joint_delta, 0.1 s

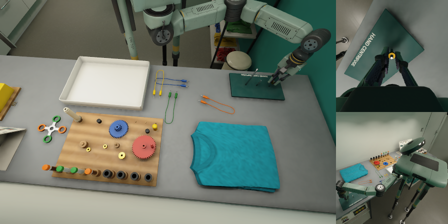R joints -91 98 89 70 83 94 93, 582 513 66, 0 0 -100, 96 29 0, 16. Torso joints 618. Base. Camera 875 -183 720, -42 14 -90, 33 95 0

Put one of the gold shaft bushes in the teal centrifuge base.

R499496503502503496499484 B500500500
